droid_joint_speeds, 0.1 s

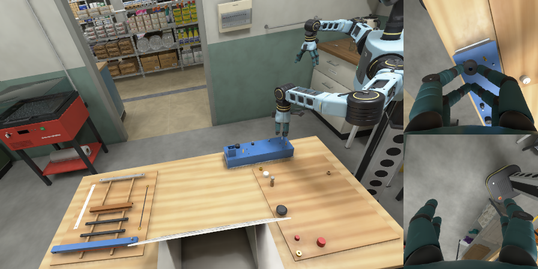R joints 114 87 -100 125 -81 101 69, 362 -340 239, 0 0 -100, -87 50 0, 112, tips 19 -66 131, 19 66 131, -19 66 131, -19 -66 131. L joints 92 73 -101 113 -93 82 141, 424 317 117, -1 0 -100, -18 98 0, 18, tips 18 16 130, 19 -18 131, -19 -5 127, -19 7 127. Torso joints 719. Base. Camera 361 1186 770, 41 -69 -60, -90 -41 -14

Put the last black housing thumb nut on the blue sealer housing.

[0.00, 0.00, 0.00, 0.00, 0.01, 0.01, 0.00, 0.00, 0.000, 0.000, 0.000, 0.000, 0.000, 0.000, 0.000, 0.000, 0.000, 0.000, 0.000, 0.000, 0.11, -0.12, -0.20, -0.09, 0.05, -0.12, 0.02, 0.97, 0.000, 0.000, 0.000, 0.000, 0.000, 0.000, 0.000, 0.000, 0.000, 0.000, 0.000, 0.000, -0.002, 0.000, 0.000, 0.00]
